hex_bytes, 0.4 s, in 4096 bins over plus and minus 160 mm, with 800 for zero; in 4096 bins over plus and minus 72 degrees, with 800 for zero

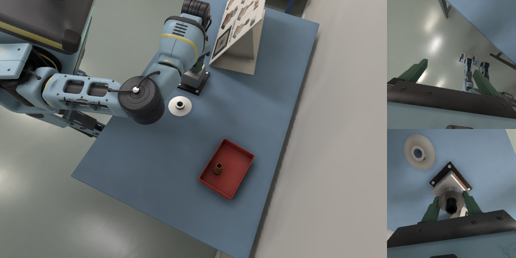R 14 662 591, 0 100 0, -59 -1 80, 53. L -190 534 1013, 0 100 0, -3 0 -100, 110. Base. Camera 1616, 2 90 44, 100 -2 0

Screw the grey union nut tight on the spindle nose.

80C8038007FC808BCB9B9800800800800800800000800800800
